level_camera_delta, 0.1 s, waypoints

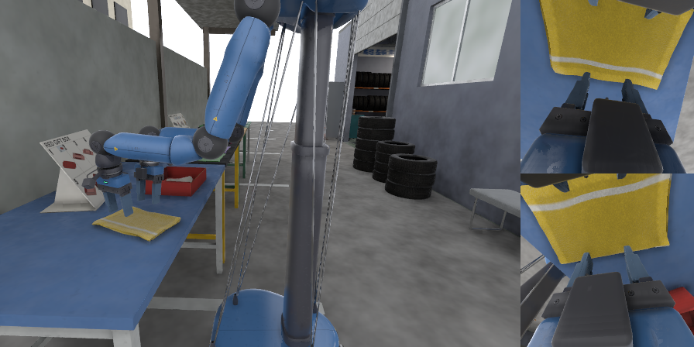R -394 358 943, -6 99 -12, -91 0 41, 60. L -443 358 836, 6 99 13, 91 0 -41, 60. Base. Camera 1232, 1 26 97, 100 -3 0

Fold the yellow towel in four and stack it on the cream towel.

R499536499499498500500 L503536501500498500500 B500499500
